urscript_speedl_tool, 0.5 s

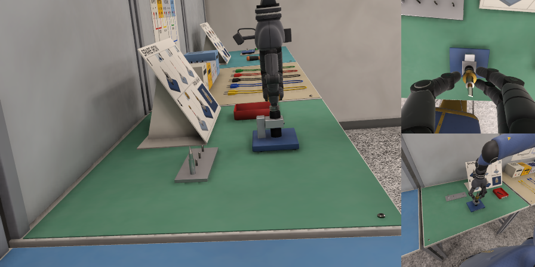R 156 210 1065, 0 100 1, 14 -1 99, 31, tips 0 -27 176, 15 26 178, -15 26 178. Base. Camera 337, -3 26 96, 99 11 0

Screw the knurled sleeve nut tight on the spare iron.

speedl(in_tool([-0.004, 0.001, 0.001, 0.00, 0.01, -1.83]), a=5)
rq_move(203)
set_thumb([0.000, 0.000, 0.000])
set_index([0.000, 0.000, 0.000])
set_middle([0.000, 0.000, 0.000])
set_base([0.000, 0.000, 0.000])
